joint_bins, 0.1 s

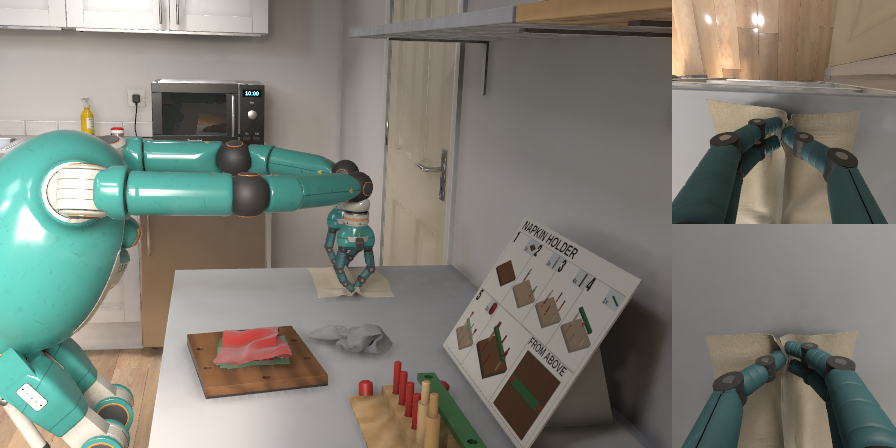R joints 115 33 -76 42 90 -88 -144, 680 -108 26, 0 -1 -100, -100 4 0, 0, tips 0 -6 146, 12 8 147, -12 11 147. L joints 120 26 -92 29 -75 84 26, 691 89 26, 0 1 -100, 100 -4 0, 0, tips 0 6 144, 12 -9 146, -12 -10 147. Torso joints 357. Base. Camera 305 -1797 559, 19 96 -22, 98 -18 3

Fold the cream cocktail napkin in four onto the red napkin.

129 129 129 130 128 126 129 0 128 128 128 128 128 128 128 128 128 130 130 128 130 128 130 129 0 128 128 128 128 128 128 128 128 128 128 128 128 128
